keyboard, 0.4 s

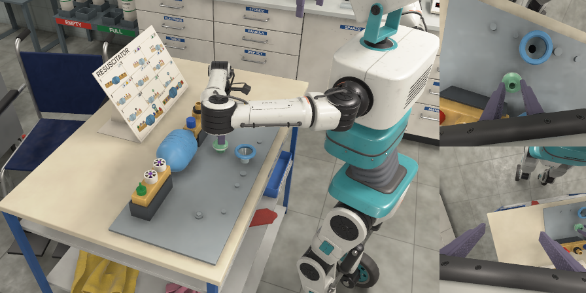R 314 581 1469, 0 100 0, -64 0 -77, 128. L -6 911 1152, 0 100 0, 11 0 -99, 35. Base. Camera 984, -1 64 77, 100 1 0

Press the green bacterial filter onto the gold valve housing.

L> f9
